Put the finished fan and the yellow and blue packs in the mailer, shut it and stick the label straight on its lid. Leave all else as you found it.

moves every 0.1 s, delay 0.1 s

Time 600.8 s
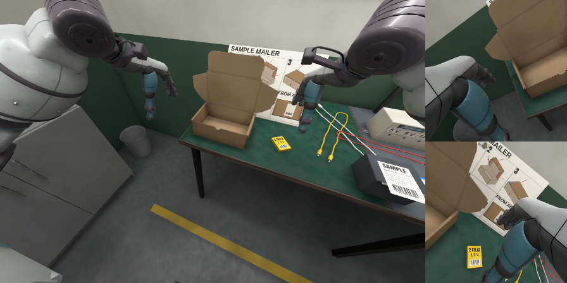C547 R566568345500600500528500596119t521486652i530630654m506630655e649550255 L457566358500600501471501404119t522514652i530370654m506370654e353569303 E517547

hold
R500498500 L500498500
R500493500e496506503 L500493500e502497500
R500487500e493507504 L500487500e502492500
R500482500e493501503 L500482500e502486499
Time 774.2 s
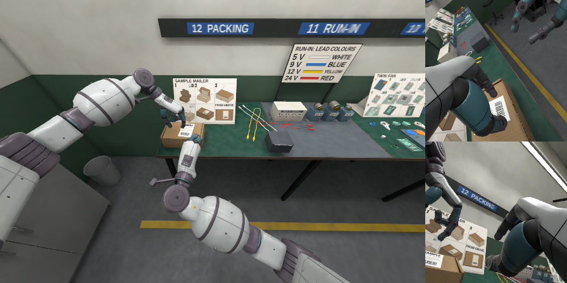C546 R480615360516548586529414543024t521527653i522589655m508554593e566652261 L448619400499600501400499506030t521477653i522407655m509446592e373576308 E500546

L450484493e478490483
L451483493e479489483
L453484493e481489485
L457487494e485492487
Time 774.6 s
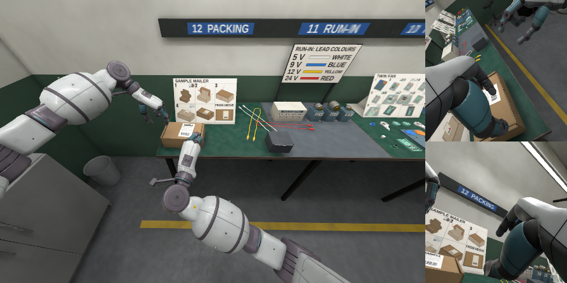C546 R480615360516548586529414543037t521518653i522598655m508554593e566652261 L427612397500600501400500506038t521482654i521402655m509446592e363571300 E500546

L466488496e489492491
L477492497
L489497499
L497499500
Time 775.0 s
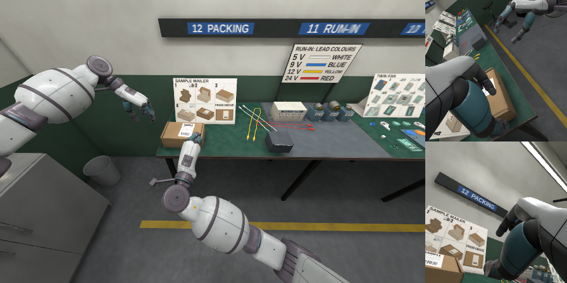C546 R480615360516548586529414543038t521518653i522598655m508554593e566652261 L414608395500600500400500506038t521482654i521402655m509446592e357568296 E500546

hold
hold
L507503504t500495500i500502500
L516508509t500492500i500506500
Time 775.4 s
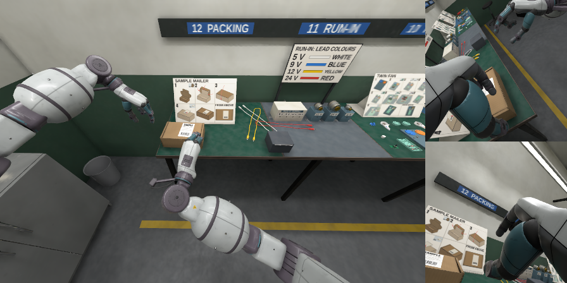C546 R480615360516548586529414543038t521518653i522598655m508554593e566652261 L414608396500600500400500506037t521481654i521402655m509446592e358568296 E500546

L528513515t501489500i501509500
L536516519t500489500i501510500
L541518522t500491500i501511500e527506524
L542518523t500497500i501506500
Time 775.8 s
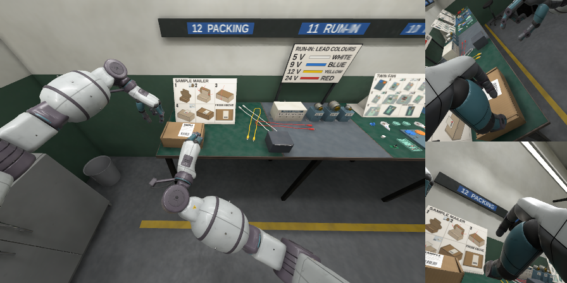C546 R480615360516548586529414543038t521518653i522598655m508554593e566652261 L429615403500600500400500506018t521468654i522414655m509446592e367571305 E500546

L543518522i500502500
L543519522t501495499i501505499m500500499
L543519523t500499500i500502500m500500501
L541518523t500498499i500503499m500500501e536504522
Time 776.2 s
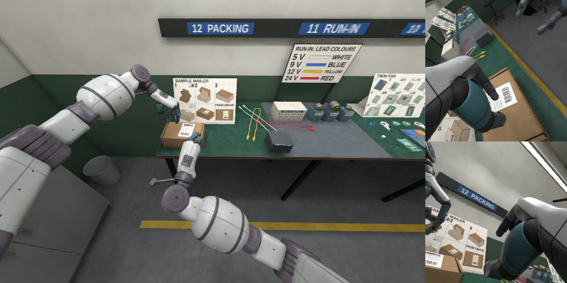C546 R480615360516548586529414543038t521518653i522598655m508554593e566652261 L445622412500600499400500506013t522465653i523418655m509446592e379574313 E500546

L537519520t500495499i501506499m500500498e533503519
L529520517t499500500i500499500m500499500e529504514
L517521510t500501501i500498501
L507520506
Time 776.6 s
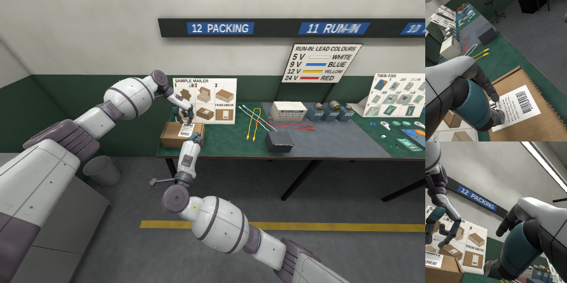C546 R480615360516548586529414543038t521518653i522598655m508554593e566653261 L460630420500600499400500506010t521463653i524421654m509446592e394576322 E500546

L501518503t500501500
L499515504
L500509506
L501505509
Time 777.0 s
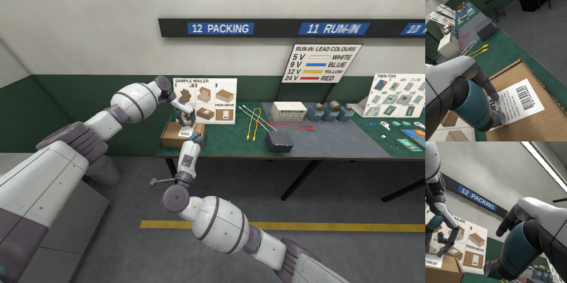C545 R480615360516548586529414543038t521518653i522598655m508554593e566653262 L461637422500600500400500506012t521465653i524420655m509445593e400579324 E500546

L501505511i499499500
L500505512
L500505512i498497500
L499504511
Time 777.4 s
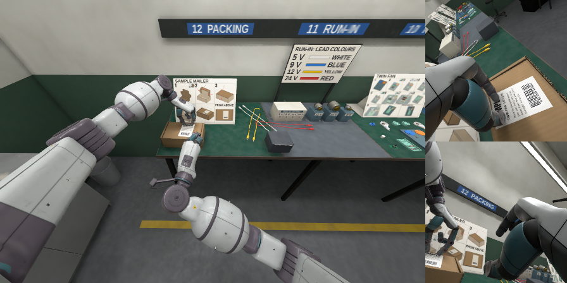C545 R480615360516548586529414543038t521518653i522598655m508554593e566653262 L461637426500600500400500506011t522465653i524421654m509445593e404578326 E500546

Li499496501
hold
L499505501t498501500
L499504501i499496501
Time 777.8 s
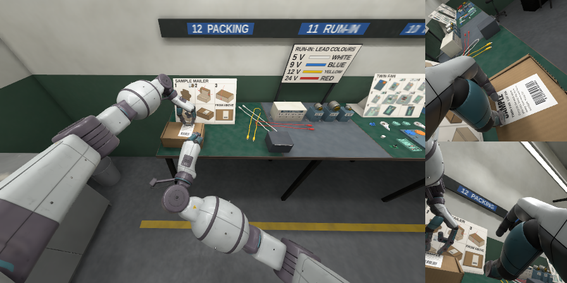C545 R480615360516548586529414543038t521518653i522598655m508554593e566653262 L461637428500600500400500506012t522465653i523420655m509445593e407576328 E500546

L499498501t500501500
L500490501
L500484500i499499500
L500483499i500502499
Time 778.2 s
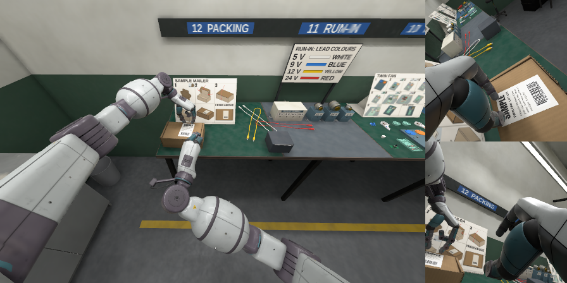C546 R480615360516549586529414543038t521518653i522598655m508554593e566652261 L461634428500600500400500506015t521466653i523416655m509445593e406576327 E500546

L500490498
hold
hold
hold
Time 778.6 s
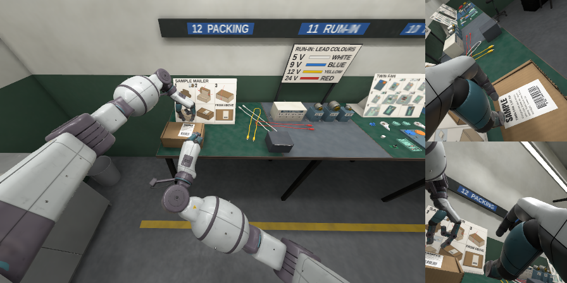C546 R480615360516548586529414543038t521518653i522598655m508554593e566652261 L461631428499600500400499506013t521466653i523419654m509445593e405574327 E500546

L500491497t500503500i500497500e494494499
L498482493t500506500i499493500e487492497
L487475488t500509500i499491500e476493492
L476477482t500511500i498489500e467496487
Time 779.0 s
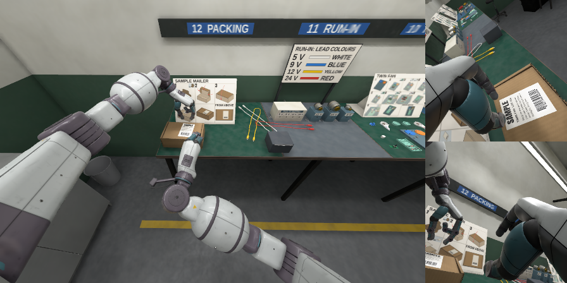C546 R480616360516549586529414543038t521518653i522598655m508554593e566652261 L459624425499600500400499506022t521471653i522412654m509445593e399572325 E500546

L465479480t500511500i499489500e462496482
L458483479e462497480
L455487479e463498479
L455488479i500499500e465497478
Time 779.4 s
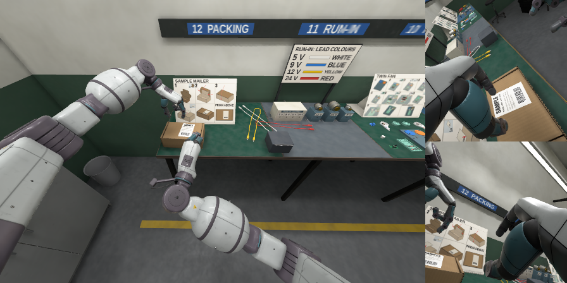C546 R480616360516548586529414543038t521518653i522598655m508554593e566652261 L445617417499600501400499506037t521481653i521402654m509445593e386571319 E500546

L455486479e467495478
L455486479e469494478
L458488480e472495479
L461489482e476495481
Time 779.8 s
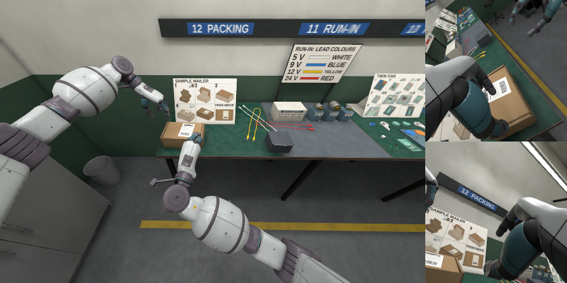C546 R480615360516549586529414543038t521518653i522598655m508554593e566652261 L423611407499600501400499505038t521482653i521402654m509445593e368568307 E500546

L470491486e483495485
L480494491
L491498495
hold
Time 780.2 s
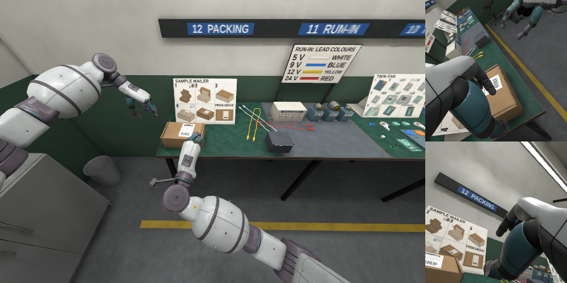C546 R480616360516548586529414543038t521518653i522598655m508554593e566652262 L414608403500600501400500506038t521482653i521402654m509445593e363567302 E500546

hold
hold
hold
hold
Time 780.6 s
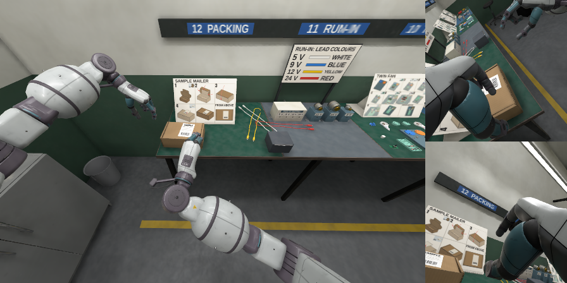C546 R480616360516548586529414543038t521518653i522598655m508554593e566652261 L414608402500600500400500506038t521482653i521402654m509445593e362567302 E500546

hold
hold
hold
hold
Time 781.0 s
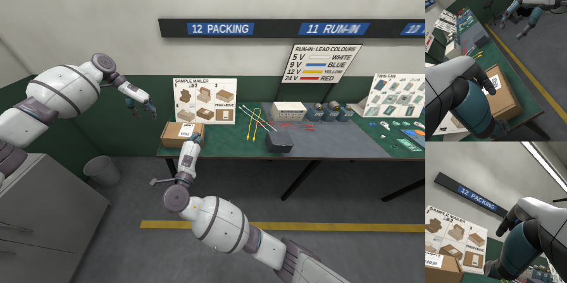C546 R480616360516548586529414543038t521518653i522598655m508554593e566652261 L414608402499600500400499506038t521482653i521402654m509445593e362567302 E500546

hold
hold
hold
hold
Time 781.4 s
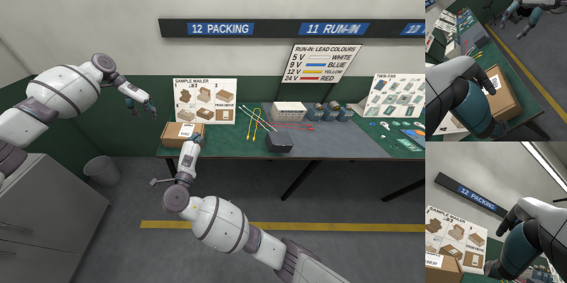C546 R480616360516548586529414543038t521518653i522598655m508554593e566652261 L414608402499600500400499506038t521482653i521402654m509445593e362567302 E500546

done
